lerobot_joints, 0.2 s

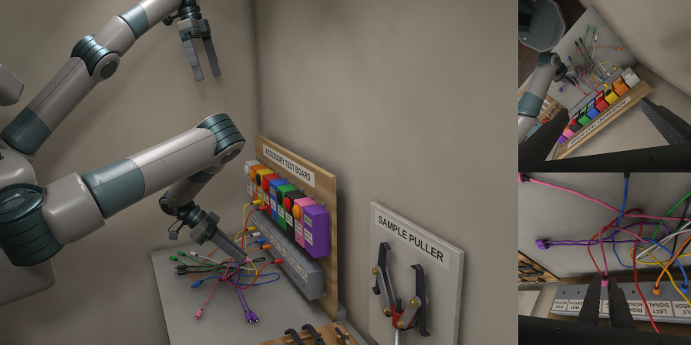R joints 106 5 -129 110 -111 90 -27, 620 -125 966, 50 -52 -70, 72 70 0, 13. L joints 137 -16 135 27 57 111 126, 697 90 1485, 13 -19 -97, 82 57 0, 128. Torso joints 752. Base. Camera -49 -1100 1572, 59 76 -28, 78 -62 -6
{"right_j1.pos": 105.8, "right_j2.pos": 5.2, "right_j3.pos": -129.2, "right_j4.pos": 109.9, "right_j5.pos": -111.4, "right_j6.pos": 89.6, "right_j7.pos": -27.0, "right_grip.pos": 10, "left_j1.pos": 137.3, "left_j2.pos": -16.0, "left_j3.pos": 135.4, "left_j4.pos": 26.7, "left_j5.pos": 57.2, "left_j6.pos": 110.9, "left_j7.pos": 126.5, "left_grip.pos": 100, "t1.pos": 752.0, "forward.pos": 0.0, "left.pos": 0.0, "turn_left.pos": 0.0}

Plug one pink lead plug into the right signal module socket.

{"right_j1.pos": 104.8, "right_j2.pos": 11.4, "right_j3.pos": -129.8, "right_j4.pos": 111.1, "right_j5.pos": -126.1, "right_j6.pos": 80.8, "right_j7.pos": -41.6, "right_grip.pos": 0, "left_j1.pos": 137.3, "left_j2.pos": -16.1, "left_j3.pos": 135.4, "left_j4.pos": 26.9, "left_j5.pos": 57.2, "left_j6.pos": 110.8, "left_j7.pos": 126.3, "left_grip.pos": 100, "t1.pos": 752.5, "forward.pos": 0.1, "left.pos": 0.0, "turn_left.pos": 0.0}
